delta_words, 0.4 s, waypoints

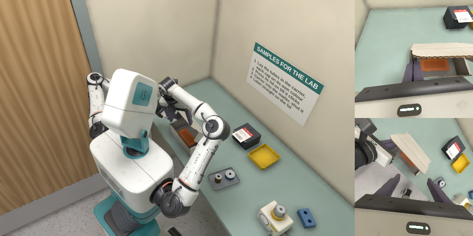R 14 922 891, 23 96 13, 91 -16 -38, 96. L -4 1081 1071, 56 76 32, 57 -7 -82, 2. Base. Camera 1196, 0 71 70, 100 0 0

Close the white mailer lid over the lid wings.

R right 68 down 3 away 49 tipnear 5 ccw 10 tipleft 3 L down 1 tipaway 0 close 2 B500500500
